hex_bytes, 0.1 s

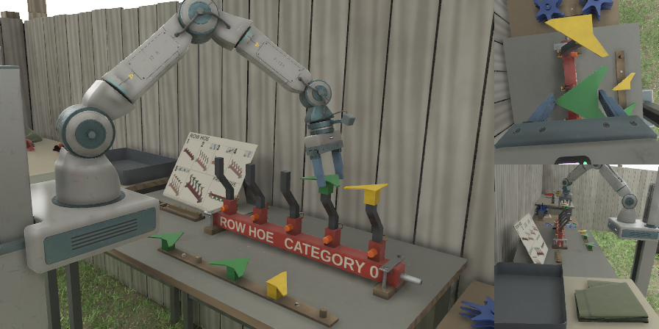R 227 283 1117, 21 97 -15, -65 3 -76, 84. Base. Camera 552, 0 22 98, 100 -2 0

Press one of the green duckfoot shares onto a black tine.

800800800800800800210800800800
